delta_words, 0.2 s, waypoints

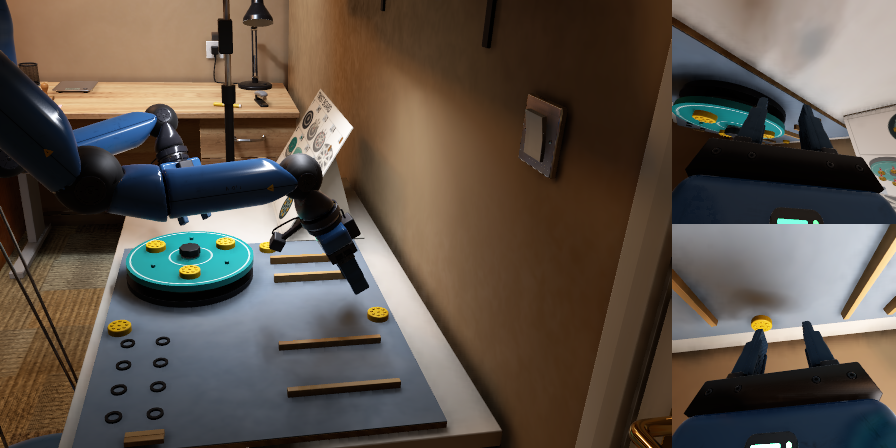R 53 533 1017, 44 88 15, -30 -1 95, 51. L -287 538 1288, 38 82 -42, 74 0 68, 45. Base. Camera 1388, 2 39 92, 100 -4 0

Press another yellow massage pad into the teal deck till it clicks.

R right 34 down 12 near 20 ccw 1 tipright 2 L right 0 B500500500
